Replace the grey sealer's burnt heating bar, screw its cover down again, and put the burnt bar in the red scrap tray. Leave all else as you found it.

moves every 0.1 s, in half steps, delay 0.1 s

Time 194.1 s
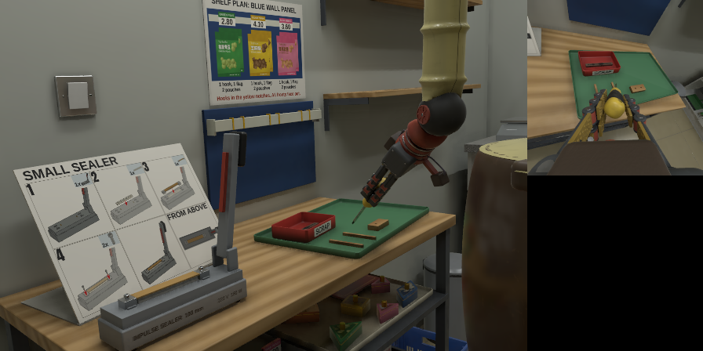C510 R560557520473563573577469555031e584410456

R454492400498478498500
R454492400496476500500
R452490402496476500500
R452490402496476502500
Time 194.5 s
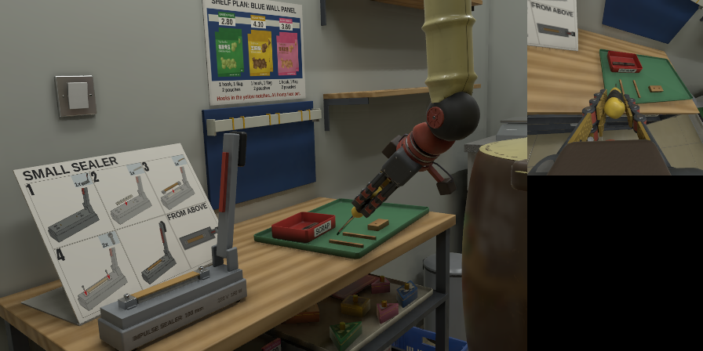C510 R550557498463563568567468567031e578408447

R448488405496476502500
R448488405494474505500
R445486409492474505500
R443486409492474505500
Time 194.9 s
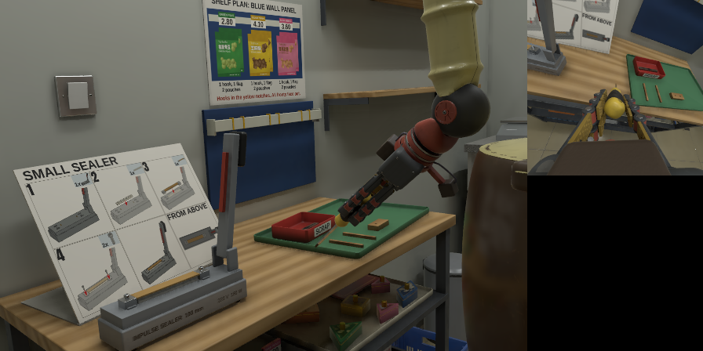C510 R540555477452565559555470578031e572406438

R437484414494474505500
R433484414495474507500
R428482419493474507500
R424480423492474505500
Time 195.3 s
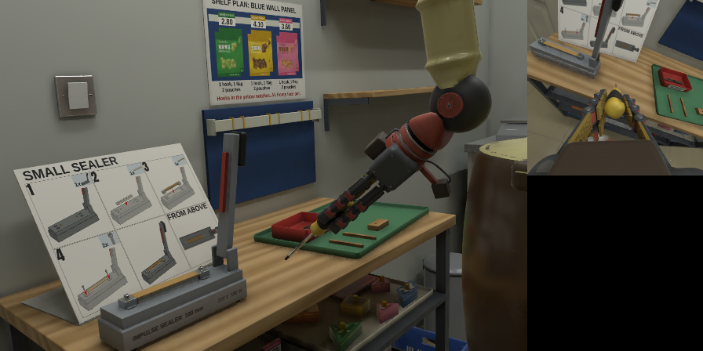C510 R527552458440565547541474587031e566403427

R416470438489474495500
R407458455486476481500
R400450468485478471500
R399448472487478469500
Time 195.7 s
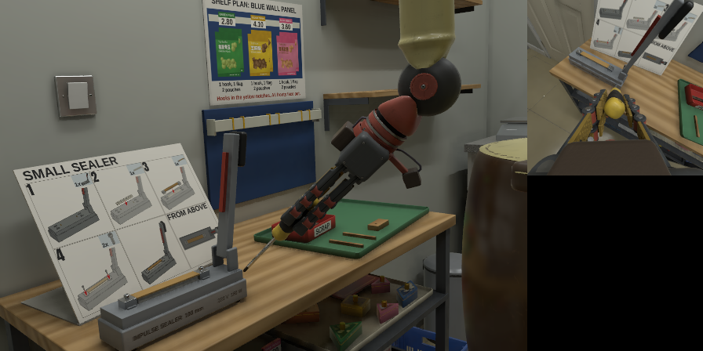C510 R509547445437571532524479595031e565394417

R395450476489478469500
R394454482491478467500
R392456486493480467500
R392458488495480468500
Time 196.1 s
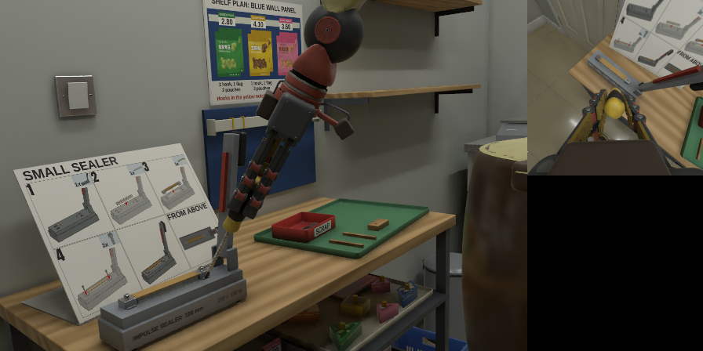C510 R487538439452586517504483599031e564384412

R391462491495480468500
R391466491493478469500
R395472494493478469500
R401482498493478471500
